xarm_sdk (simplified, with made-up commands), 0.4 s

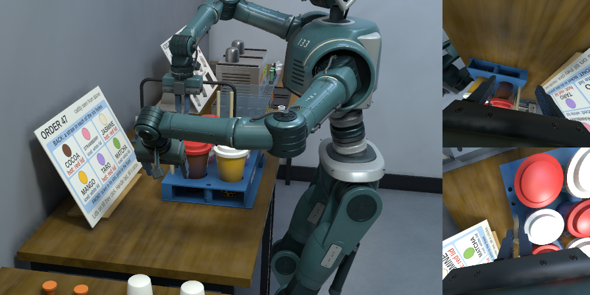R 456 -19 185, 0 0 -100, -99 17 0, 11. L 471 301 147, -11 -56 -82, 98 -18 -1, 83. Base. Camera 325 1662 769, 1 -93 -38, -100 -1 1
right.set_servo_cartesian([455.8, -19.1, 184.8, -179.8, 0.1, -99.6])
right.set_gripper_position(87)
left.set_servo_cartesian([471.0, 300.9, 146.5, -179.4, 34.9, 80.2])
left.set_gripper_position(638)
base.move(0.0, 0.0, 0.0)

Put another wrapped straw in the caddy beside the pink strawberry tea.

right.set_servo_cartesian([455.9, -19.5, 179.6, -179.7, 0.1, -99.7])
right.set_gripper_position(203)
left.set_servo_cartesian([470.9, 301.0, 146.6, -179.5, 34.9, 80.2])
base.move(-0.1, 0.0, 0.0)
